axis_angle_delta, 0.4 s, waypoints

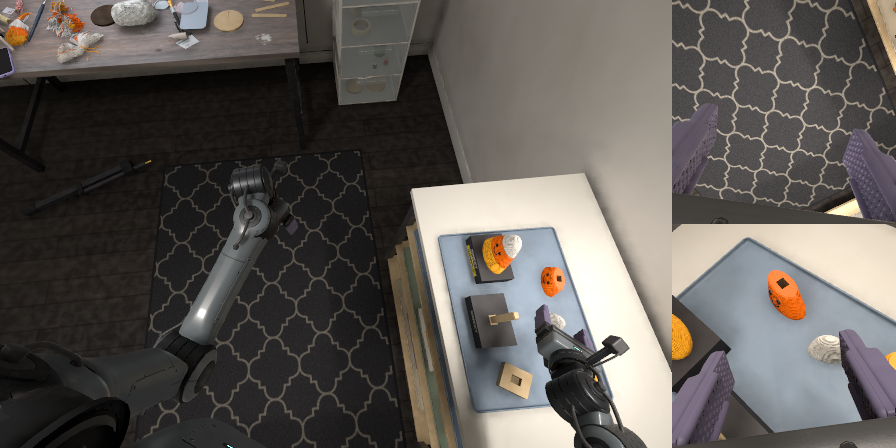R 472 -407 155, 75 -15 -65, -19 -98 0, 79. L 433 302 119, 8 -4 -100, -16 -99 3, 94. Base. Camera 210 24 901, 33 16 -93, 43 -90 0

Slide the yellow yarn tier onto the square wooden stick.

right position: -1.7 -7.5 -3.9; rotation: 0.01 -0.03 1.00 26.0
left position: 0.0 0.0 0.0
base: 0.0 0.0 0.0
